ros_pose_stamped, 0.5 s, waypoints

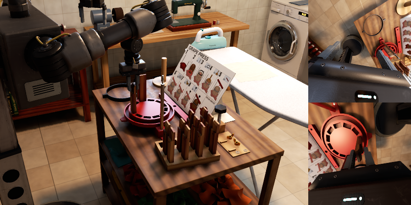R 463 -53 1002, 0 -1 -100, -99 16 0, 26. L 451 310 1219, 0 0 -100, 65 -76 0, 110. Base. Camera -183 -1204 1681, 48 72 -50, 84 -55 1
right_pose: {position: {x: 0.4632, y: -0.0526, z: 1.0021}, orientation: {x: 0.650, y: -0.760, z: 0.004, w: 0.001}}
right_gripper: {position: 0.0263}
left_pose: {position: {x: 0.4508, y: 0.3097, z: 1.2191}, orientation: {x: -0.939, y: -0.344, z: 0.001, w: 0.000}}
left_gripper: {position: 0.1100}
base: {forward: 0.0000, left: 0.0000, turn_left: 0.000}

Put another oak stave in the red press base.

right_pose: {position: {x: 0.5181, y: -0.1124, z: 1.0646}, orientation: {x: 0.640, y: -0.768, z: 0.005, w: 0.001}}
left_pose: {position: {x: 0.4505, y: 0.3098, z: 1.2191}, orientation: {x: -0.939, y: -0.344, z: 0.001, w: 0.000}}
